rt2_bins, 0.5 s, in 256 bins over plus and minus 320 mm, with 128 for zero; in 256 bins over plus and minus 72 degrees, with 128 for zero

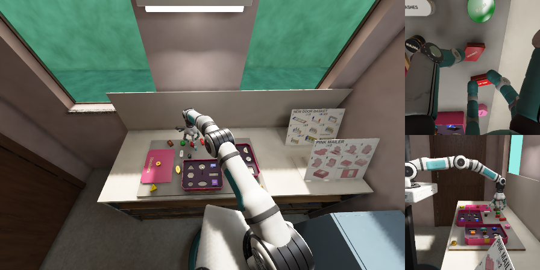R 661 419 102, 0 0 -100, 75 -67 0, 45, tips 0 -30 147, 113 -37 129, 18 25 147, -18 25 147, -113 -36 129. Base. Camera 20 205 920, 64 13 -76, 20 -98 0

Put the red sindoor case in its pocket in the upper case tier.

0 128 127 120 128 128 128 182 128 128 128 128 128 128 128 128 128 128 128 128 128 128 128 128 128 128
